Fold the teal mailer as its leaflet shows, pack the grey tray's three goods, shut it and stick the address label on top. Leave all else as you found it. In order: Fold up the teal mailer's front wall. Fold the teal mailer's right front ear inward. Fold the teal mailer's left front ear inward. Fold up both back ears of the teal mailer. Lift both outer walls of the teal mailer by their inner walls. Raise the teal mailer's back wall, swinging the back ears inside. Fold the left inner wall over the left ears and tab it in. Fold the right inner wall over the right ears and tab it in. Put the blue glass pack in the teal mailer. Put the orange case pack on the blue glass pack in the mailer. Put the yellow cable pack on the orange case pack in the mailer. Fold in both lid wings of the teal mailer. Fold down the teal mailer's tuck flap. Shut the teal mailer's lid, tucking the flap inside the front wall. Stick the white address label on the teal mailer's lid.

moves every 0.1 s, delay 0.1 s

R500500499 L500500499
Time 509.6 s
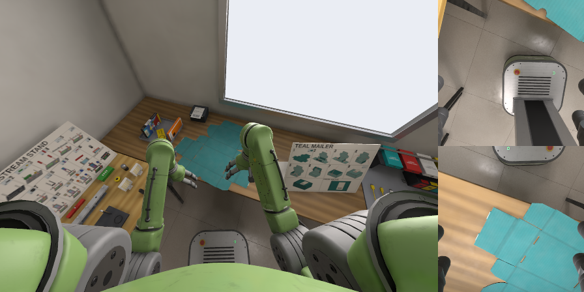C555 R528647316500600500400500498126t518426647i518574647m482574647r482426647e548613247 L456658309500600500600500502126t518574647i518426647m482426647r482574647e450617235

B501503496
B504512485
B508525469
B513537454
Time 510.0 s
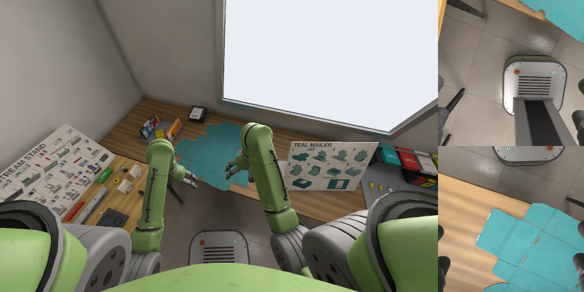C555 R527648316499600500400499498126t518426647i518574647m482574647r482426647e547613248 L455658309499600500600501502126t518574647i518426647m482426647r482574647e449617235

B516546442
B519553433
B521558427
R501500501 B523559426
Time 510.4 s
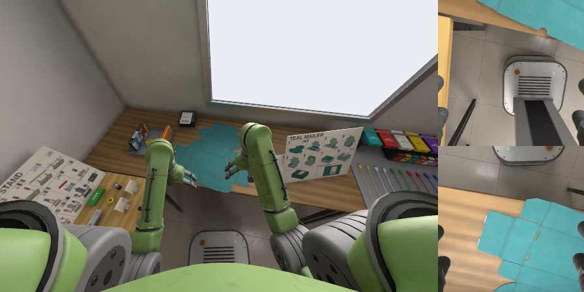C555 R527647316500600500400500498126t518426647i518574647m482574647r482426647e551613248 L455658309500600500600500502126t518574647i518426647m482426647r482574647e453617234

B522557428
B520552433
B517545441
B513536453
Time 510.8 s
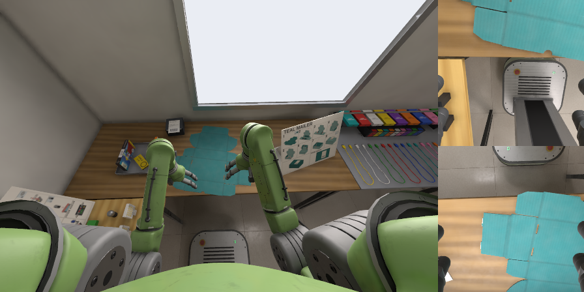C555 R528647316500600500400500498126t518426647i518574647m482574647r482426647e551613247 L456658309500600500600500502126t518574647i518426647m482426647r482574647e453617234

B508525468
B504513484
hold
hold
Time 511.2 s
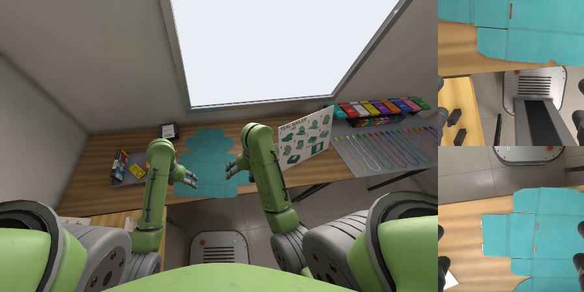C555 R529647316500600500400500498126t518426647i518574647m482574647r482426647e550613246 L457658309500600500600500502126t518574647i518426647m482426647r482574647e452617235

hold
hold
hold
hold
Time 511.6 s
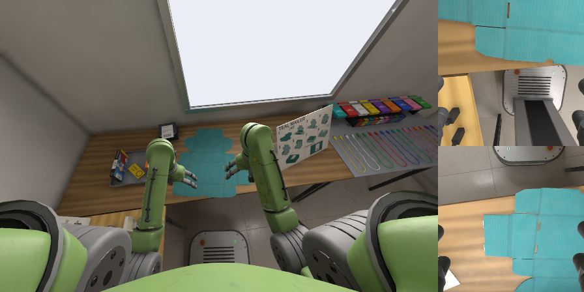C555 R528647316500600500400500498126t518426647i518574647m482574647r482426647e547613247 L455658309500600500600500502126t518574647i518426647m482426647r482574647e449617236

hold
hold
hold
hold
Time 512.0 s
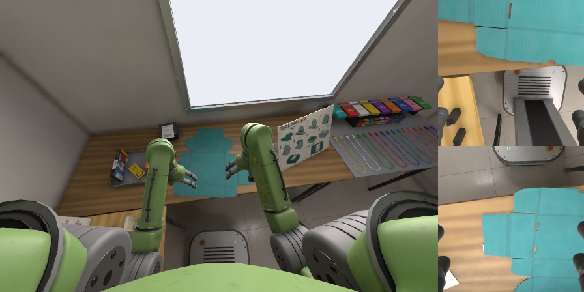C555 R528647316500600500400500498126t518426647i518574647m482574647r482426647e549613247 L456658309500600500600500502126t518574647i518426647m482426647r482574647e451617235

hold
hold
hold
hold
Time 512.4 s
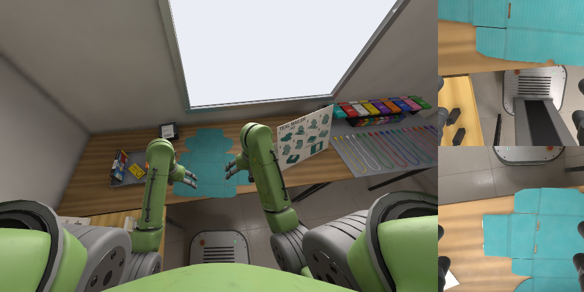C555 R528647316500600500400500498126t518426647i518574647m482574647r482426647e548613247 L455658309500600500600500502126t518574647i518426647m482426647r482574647e450617235

hold
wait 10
R502502499500499499500
R504505498500496497500
R507508497501494495500
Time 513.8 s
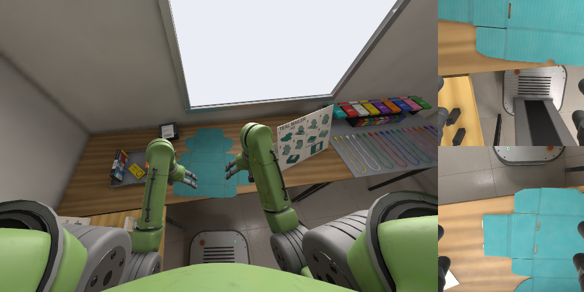C555 R528648316500600500400500498126t518426647i518574647m482574647r482426647e548613247 L455658309500600500600500502126t518574647i518426647m482426647r482574647e450617235

R509511496501492492500
R512514495501490490500e502510495 Le500499500
R515517495500487488500
R518518494500484486500
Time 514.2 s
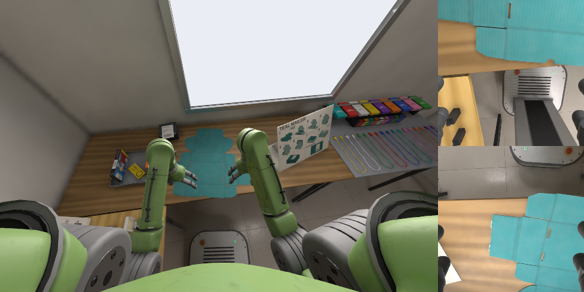C555 R531651315509600501401509489126t518426647i518574647m482574647r482426647e549615245 L455658309500600500600500502126t518574647i518426647m482426647r482574647e450617235

R521518493499482484500
R524518492498480482500
R527516492497478480500
R529514492497475477500
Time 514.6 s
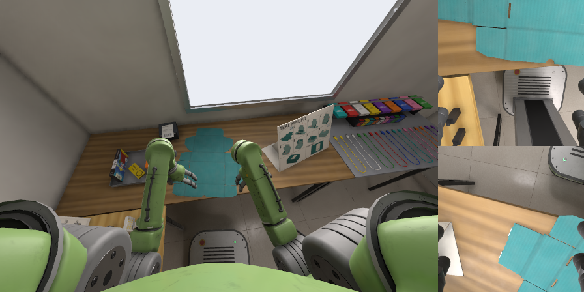C555 R541659312531595505412531463126t518426647i518574647m482574647r482426647e551618240 L456657309500600500600500502126t518574647i518426647m482426647r482574647e450616235

R530511492495473474500
R531506492493471472500
R532500493492470469500
R532494494490469466500
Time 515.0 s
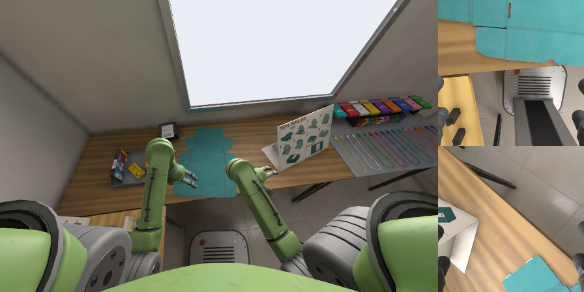C555 R554663310558580516448552432126t518426647i518574647m482574647r482426647e555619233 L455657309500600500600500502126t518574647i518426647m482426647r482574647e450616235

R529487495489469463500
R525480497488469460500
R519469502488469452500
R504455512493467440500
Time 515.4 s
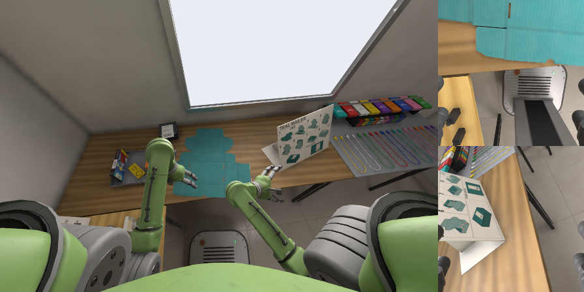C555 R567657309580547537511549414126t518426647i518574647m482574647r482426647e564619225 L455657309500600500600500502126t518574647i518426647m482426647r482574647e450616236

R476447520500464432500
R443451520506462431500
R423464515507464438500
R420477514505470450500
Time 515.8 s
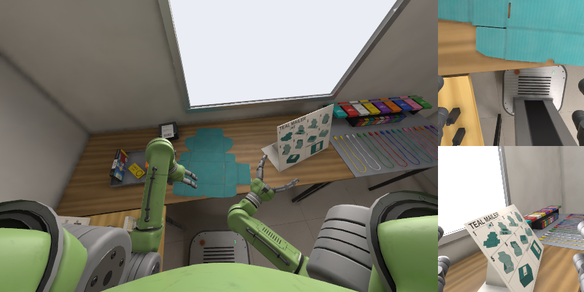C555 R558636316563480575576502436126t518426647i518574647m482574647r482426647e573621224 L455657309500600500600500502126t518574647i518426647m482426647r482574647e450616236

R427486516501476461500
R433494518499480467500
R435501518497481469500
R437510516496481470500
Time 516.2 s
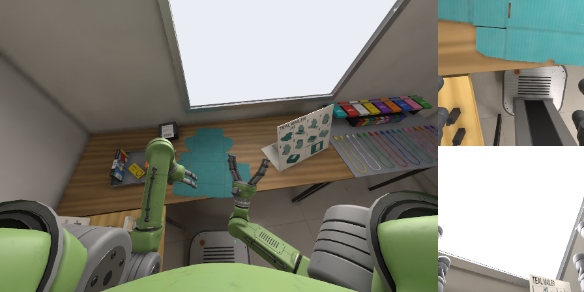C555 R527629323512454588581453465126t518426647i518574647m482574647r482426647e572622225 L455657309500600500600500502126t518574647i518426647m482426647r482574647e450616236

R439519513494482469500
R443527510493483469500
R448534508491483469500
R454541506490484469500
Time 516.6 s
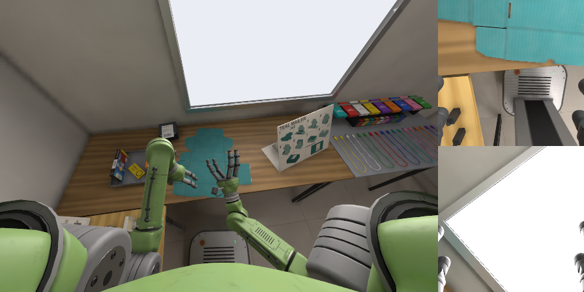C555 R503635328476462589562423484126t518426647i518574647m482574647r482426647e568623226 L455657309500600500600500502126t518574647i518426647m482426647r482574647e450616236

R462547503489485468500
R470552501488486469500
R479555499487487469500
R487555496487487469500
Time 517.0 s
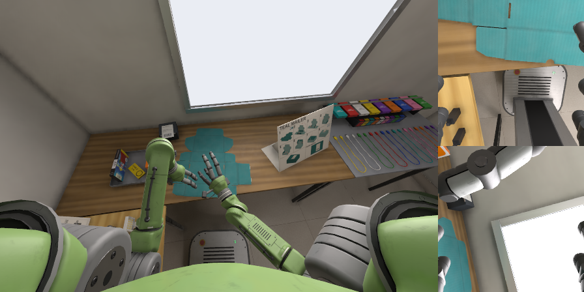C555 R483657330444497583518402508126t518426647i518574647m482574647r482426647e564623228 L456657309500600500600500502126t518574647i518426647m482426647r482574647e450616236

R494552491490487467500
R497543484498484462500e502507498 Le500501500
R497530474507475455500
R498522467513466452500
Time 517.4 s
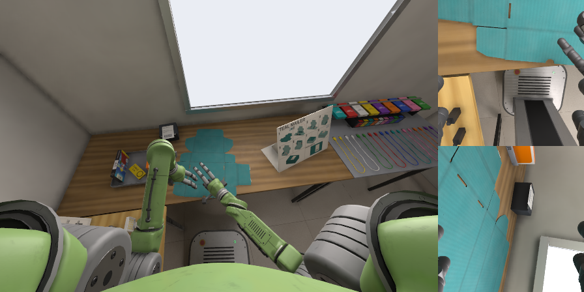C555 R480680327440534572469407518126t518426647i518574647m482574647r482426647e562624229 L456659309500600500600500502126t518574647i518426647m482426647r482574647e450617235

R503513466517461449500
R511513469518463451500
R518509477517468456500
R522506482515469458500
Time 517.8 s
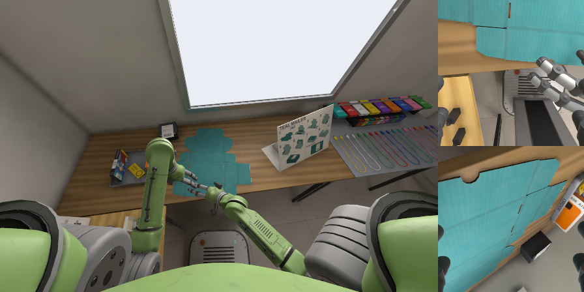C555 R482687314443562554419448475126t518426647i518574647m482574647r482426647e565622226 L455657309500600500600500502126t518574647i518426647m482426647r482574647e450616236

R526503486513470460500
R528500489512472463500
R529497491511474466500
R529495493509476469500
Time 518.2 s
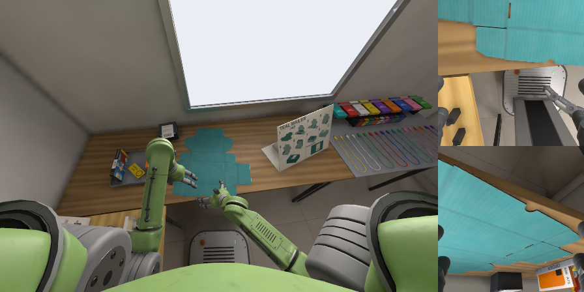C555 R492689307462580547425503434126t518426647i518574647m482574647r482426647e569620225 L455657309500600500600500502126t518574647i518426647m482426647r482574647e450616236

R528493495507479471500
R527492497506481473500
R525491498505483476500
R523491499504485478500
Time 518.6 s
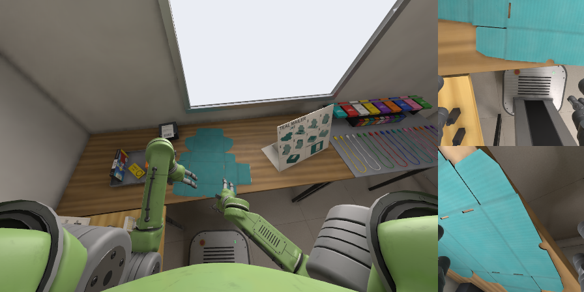C555 R504687304482586547458536417126t518426647i518574647m482574647r482426647e572620224 L455657309500600500600500502126t518574647i518426647m482426647r482574647e450616236

R520491500504488481500
R516491500503490484500
R513492500502492488500
R510494500501494491500
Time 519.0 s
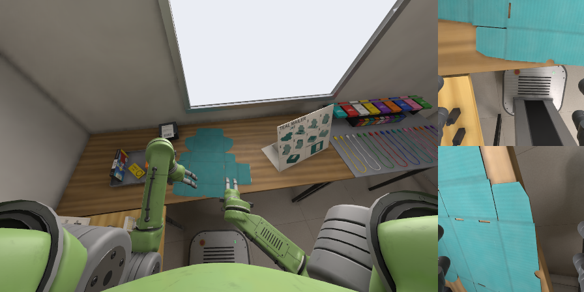C555 R512684304495587549483548414126t518426647i518574647m482574647r482426647e574621223 L455657309500600500600500502126t518574647i518426647m482426647r482574647e450616236

R507496500500496493500
hold
R501499499
hold
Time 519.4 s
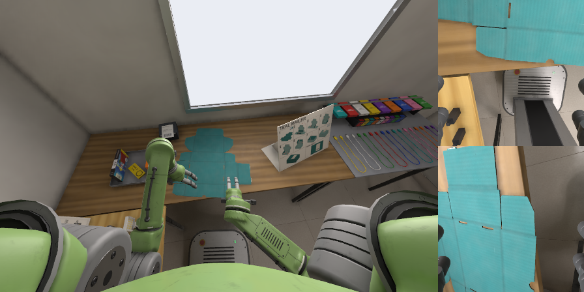C555 R516681304502587550496550413126t518426647i518574647m482574647r482426647e574621223 L455657309500600500600500502126t518574647i518426647m482426647r482574647e450616236

R500500500
hold
hold
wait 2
R500503499t500504500i500496500m500496500r500504500e501506500 L501503507500515500500e500499500
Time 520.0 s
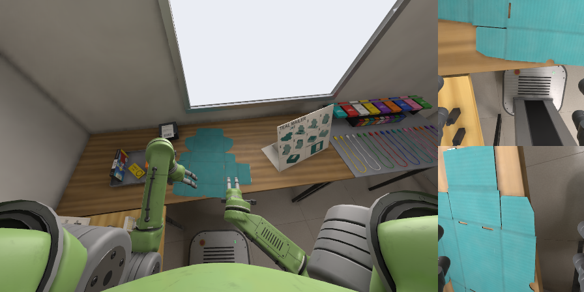C555 R516681304502587550496550413126t518426647i518574647m482574647r482426647e574621223 L455657309500600500600500502126t518574647i518426647m482426647r482574647e450616236

R500506499t500509500i500491500m500491500r500509500 L502506515500531500500
R500508500t500512500i500489500m500489500r500512500 L503508519500539500500
R500508501t500510500i500489500m500489500r500511500 L503508519500539500500
R500508500t500507500i500489500m500489500r500511500 L503508519500538500500
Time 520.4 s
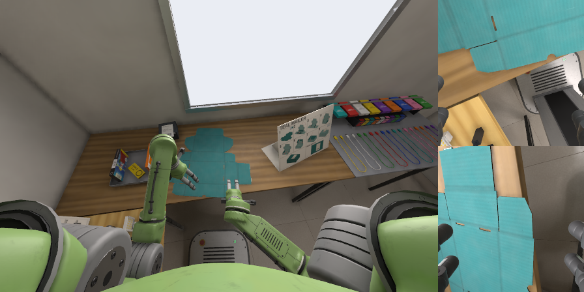C555 R516683304502587550496550413114t518435647i518565647m482565647r482435647e574622223 L456659314500600500595500468126t518574647i518426647m482426647r482574647e450617241

R500508499501500500500t500505500i500489500m500489500r500511500 L503507519500538500500
R501508499t500505500i500489500m500489500r500511500e502500500 L503508518501539500500e502507518
R501508499t500506499i500489499m500489499r500511499 L503509518501539500500
R500508499t500507500i500489495m500489495r500511494 L503510518501539500500
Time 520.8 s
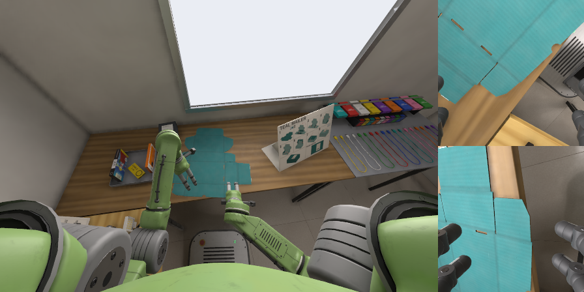C555 R517687304502586550496550414089t518445647i518550647m482550647r482451647e574623223 L458663323500600500558500419126t518574647i518426647m482426647r482574647e451621248

R500508500t500508500i500488490m500488490r500512489 L503510518500539500500
R500508500t500509498i500487485m500487485r500512485 L503511518500539500500
R500508500t500509495i500489489m500489489r500510490 L503512519500539499500
R499508499t500509491i500497494m500497494r500503495 L503513518501538499500
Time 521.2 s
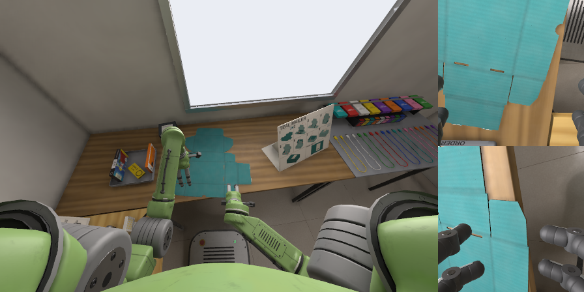C555 R517690304502586550496550414060t518456645i518532634m482532634r482467634e574624223 L459668330499600499506499400126t518574647i518426647m482426647r482574647e452625256

R500508499t500510488i500498498m500498498r500503498 L503514518501538500500
R500508499t500511490i500498499m500498499 L503515518501539500500
R500507499t500510499i500490496m500490496r500510496 L503516518500539500500
R500507500t500495505i500499500m500499500r500501500 L502518518500539500500
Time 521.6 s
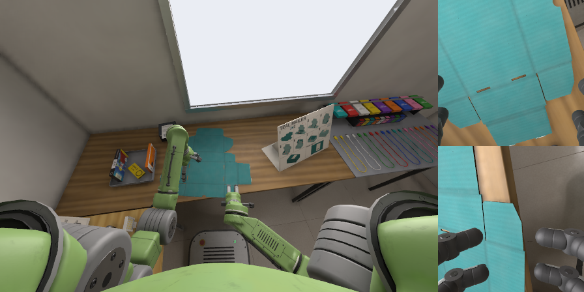C555 R517694304502586550496550414043t518470633i518528630m482528630r482471630e573625224 L460674338500600500453500412126t518574647i518426647m482426647r482574647e453629263

R500508499t500496501i500502501m500502501r500498501 L502518518501539500500
R500508499t500500495 L502518518501539500500
R500508499t500505494 L503518518501539500500
R500507499t500505497i500493497m500493497r500507497 L503519518501539500500
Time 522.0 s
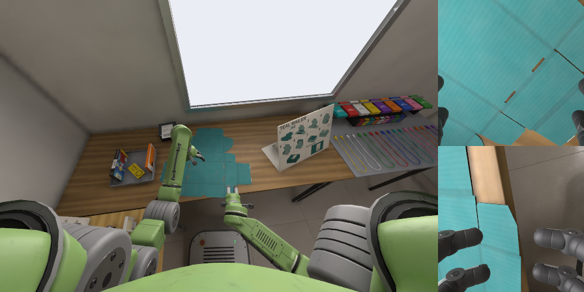C555 R517697304502586550496550414043t518469633i518528631m482528631r482472630e573625224 L461682346500600499414499450126t518574647i518426647m482426647r482574647e453632270

R500507499t500509497i500483493m500483493r500517493 L502522517501537499500
Rt500500499i500502501m500502501r500498501 L502530514500532500500
L501536510501524500500
R500500499 L501526505501514500500
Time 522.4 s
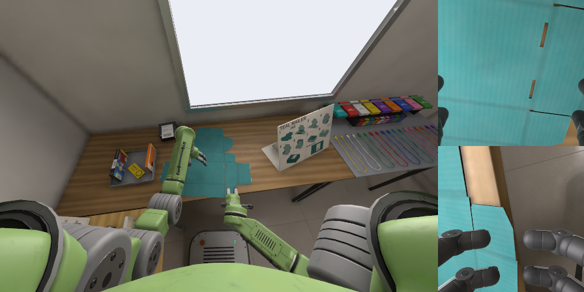C555 R517699304502586550496550414032t518474630i518522629m482522629r482478629e573626224 L463693353500600499400500496126t518574647i518426647m482426647r482574647e454634277

hold
hold
hold
hold
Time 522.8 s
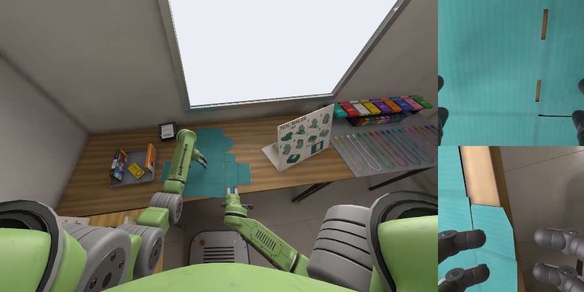C555 R517700303502586550496550414041t518471630i518528631m482528631r482471631e573626224 L463697354500600500400500504126t518574647i518426647m482426647r482574647e454635277

Re502519499
R500499499
L500499499
hold
L500499498
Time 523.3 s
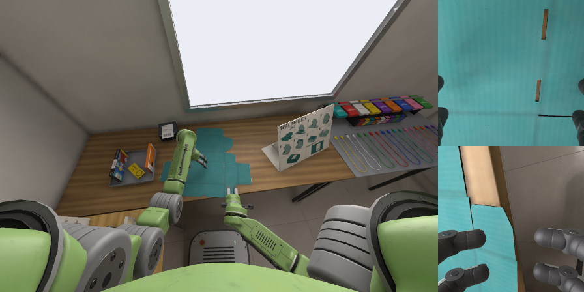C555 R517699303502586550496550414041t518471630i518529631m482529631r482471631e573626224 L463697354500600500400500504126t518574647i518426647m482426647r482574647e454635277

hold
hold
R500503499 L500508500
R500506500 L499518501
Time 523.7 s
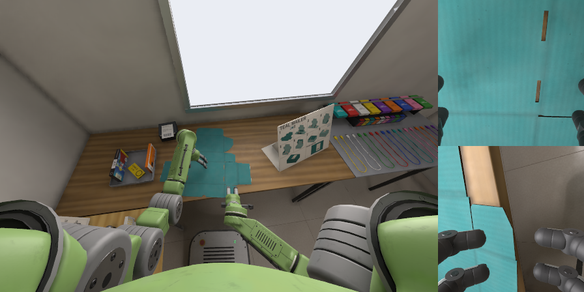C555 R517699303502586550496550414041t518471630i518529631m482529631r482471631e573626224 L463697354500600500400500504126t518574647i518426647m482426647r482574647e454635277

R500507500e499507501 L499523501e500500502
R500507500e499507501 L501521500e501501502
R500507500e499505501 L509513498e503502499
R500508500500500499500e498504501 L518510494e506503497
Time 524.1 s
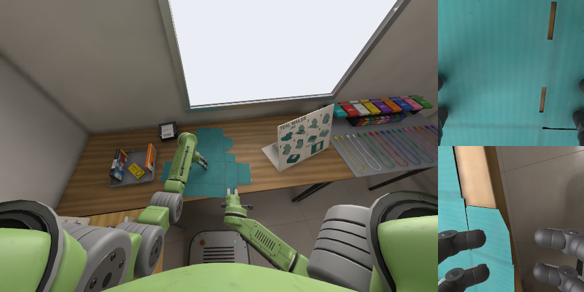C555 R517702304502586550496550414041t518471630i518529631m482529631r482471631e572628224 L463704355500600500400500504126t519575646i518425646m482425646r482575646e454635279

R499507502 L527510492e509503496
R500508502 L532510491t500496502r500496502
R501508501 L535510490t500495502r500495502
R501507501 L535509489t500493503r500493503
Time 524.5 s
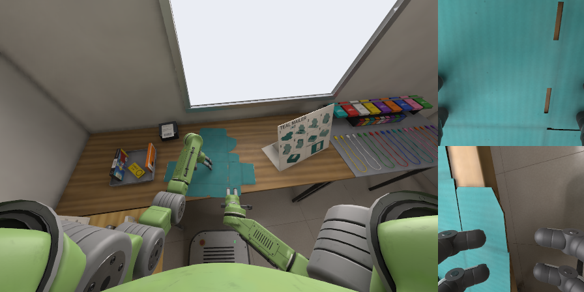C555 R517705304503586550497550414041t518471630i518529631m482529631r482471631e572629226 L472704354501600501400501504126t519578645i518425646m482426646r482578645e458635279

R500507501 L531509489t500492503i500501501
R500507501 L525509490t500492503i500502501r500492503
L516510492t500492503r500492503
Lt500491503r500492503
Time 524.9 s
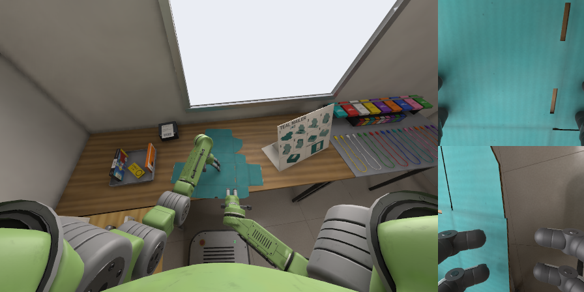C555 R517708305503586550496550414041t518471630i518529631m482529631r482471631e571630226 L483703352500600501400500504126t519577645i518425646m482426646r482577646e461634278

Lr500492503
hold
Lt499490503i500503501r500491503
Lt499490504m500501501
R501501501 Li500504502
Lt500490504m500502501r500491503
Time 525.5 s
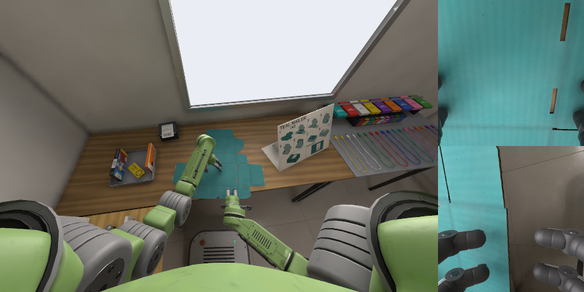C555 R517708305503586550497550414041t518471630i518529631m482529631r482471631e571630226 L485703352500600501400500504126t518576646i518425646m482425646r482575646e462634278

hold
hold
R500500511 L501510496t500489504i500504502
R501499520500499501500 L501510497
R501494521 L500509498500500500500i500505502m500502501
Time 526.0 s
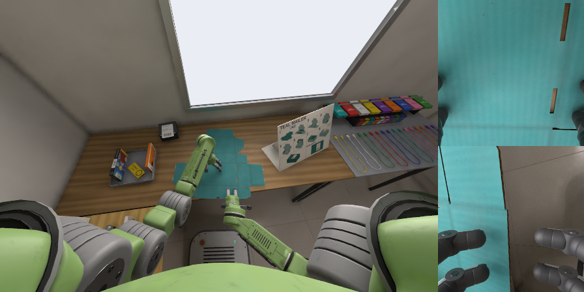C555 R517708305503586550497550414041t518471630i518529631m482529631r482471631e570630226 L485703352500600501400500504126t518575646i518425646m482426647r482574646e462634278

R502489515501499500500 L500509498t500489503r500493503
R500482510
R500477507502500500500 Li500506502m500503501r500494503
R500474508502500500500i500499499m500499499
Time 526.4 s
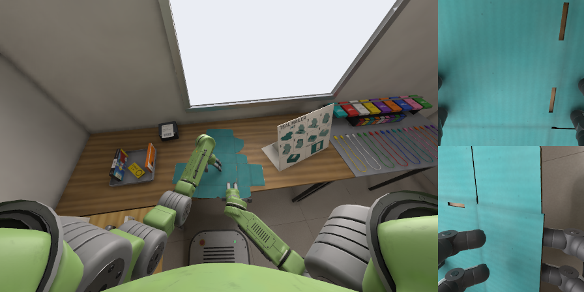C555 R517704313501586551497551414043t518471630i518530631m482530631r482471631e566631226 L484703352500600501400499504126t519574647i518424646m482425646r482573647e462634278

R499473512502500500500 Li500507502m500504501r500495502
R499474518i500497498m500497498 L500510498
R500477524i500496498m500496498
R500484530498500500500i500495498m500495498 Li500507503r500495502
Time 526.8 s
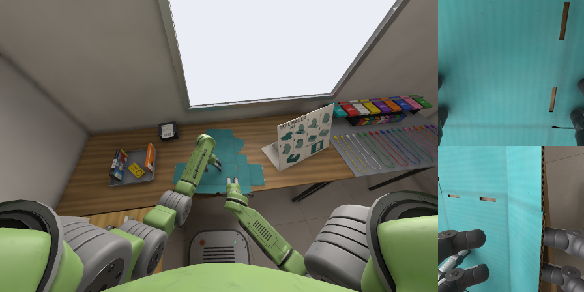C555 R517695316501585553498553415045t518471630i518532632m482532632r482471631e565629225 L484703352499600501400499504126t519574647i518425646m482426646r482573648e462634279

R499490534497500500500 Li500508503
R499497536496500500500m500495499 Lt499491503r500496501
R500504535496501500500i500496499m500496499
R500510534496501500500 Li500508503m500504502
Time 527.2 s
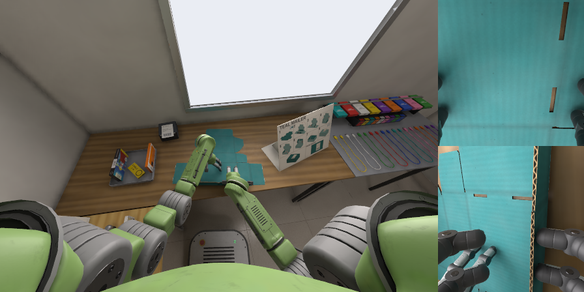C555 R518689329501586551498551414042t518471630i518529630m482529630r482471631e556631232 L485703352499600502400499503126t519573647i518425646m482426646r482573647e462634279

R500516532496500500500m500497500 Lt499492503
R500521529496500500500i500498500 Li500509503r500497501
R501524523497500500500
R500518514i500500502m500498502
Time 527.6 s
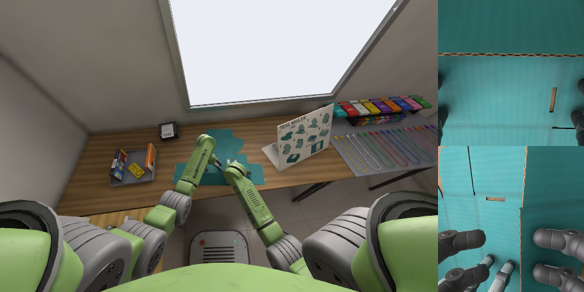C555 R518694340501589546498546411040t518471630i518527629m482528629r482471631e549633244 L485703352499600501400499503126t519573647i518425646m482426646r482573647e462634279

Ri500503504m500500504 Lt500492502i500508503
Ri500506506m500502507 Li500507503r500498501
R500506502499501499500i500508506m500504507 Lm500502501
R499497493496501499500i500509507m500505508
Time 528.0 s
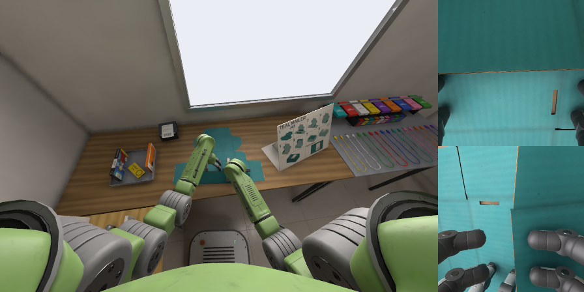C555 R518697345500590544498544410035t518471630i518522626m482524626r482471631e548634248 L485703353500600502400500503126t517574647i518427647m482427647r482573647e462634280

R499487482491501500500i500510506m500506507 Lt501492503i500506503
R499484472488501500500i500508504m500507506 Lm500501501
R500484468486501500500i500500499m500505503 Lm500501500r500499500
R499490463484500500500i500497498m500502501 Lt500493502i500506502
